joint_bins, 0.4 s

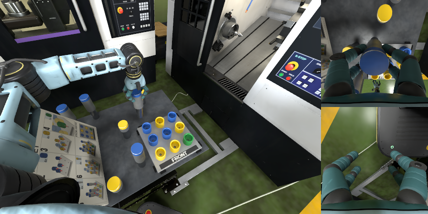R joints 8 15 -114 31 6 -14 17, 87 -234 509, 0 0 -100, 0 100 0, 63, tips 19 -40 131, 19 40 131, -19 40 131, -19 -40 131. L joints 92 51 -96 93 -97 86 -2, 535 272 1066, 10 10 -99, 71 -70 0, 28, tips 19 22 130, 19 -23 131, -19 -24 131, -19 23 131. Torso joints 812. Base. Head 17 49. Camera 129 25 1509, 63 19 -75, 30 -96 0

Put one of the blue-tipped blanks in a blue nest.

129 130 128 132 127 126 129 144 128 128 128 128 128 128 128 128 128 128 128 128 127 65 131 75 133 132 138 31 128 128 128 128 128 128 128 128 128 128 128 128 127 128 128 128 128 128
